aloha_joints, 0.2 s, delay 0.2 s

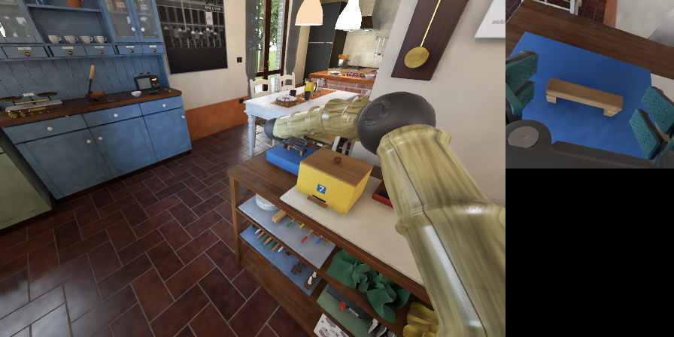R joints 116 -12 40 58 85 60 100, 1038 129 103, 73 -35 -59, -43 -90 1, 112. Torso joints 535. Base. Camera 134 31 542, 78 29 -55, 35 -94 0
[2.016, -0.207, 0.692, 1.019, 1.488, 1.053, 1.744, 1.00, 0.535, 0.000, 0.000, 0.000]

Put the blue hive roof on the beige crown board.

[1.979, -0.207, 0.679, 0.978, 1.474, 1.034, 1.735, 1.00, 0.535, 0.000, 0.000, 0.000]
